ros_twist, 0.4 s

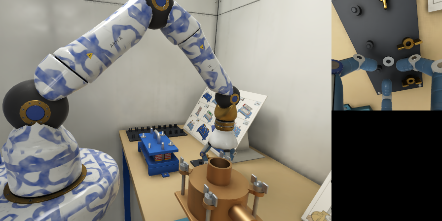R 542 -101 881, 0 0 -100, 48 -88 0, 35, tips 0 -25 133, 22 13 132, -22 13 132. Base. Camera 53 -462 1232, 56 79 -25, 82 -57 2

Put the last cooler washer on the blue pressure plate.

twist: {linear: {x: 0.001, y: 0.000, z: -0.049}, angular: {x: 0.00, y: 0.00, z: 0.00}}
gripper: {position: 0.034}
thumb: {thumb_x: 0.000, thumb_y: 0.000, thumb_z: 0.000}
index: {index_x: 0.000, index_y: 0.000, index_z: 0.000}
middle: {middle_x: 0.000, middle_y: 0.000, middle_z: 0.000}
cmd_vel: {linear: {x: 0.000, y: 0.000}, angular: {z: 0.000}}
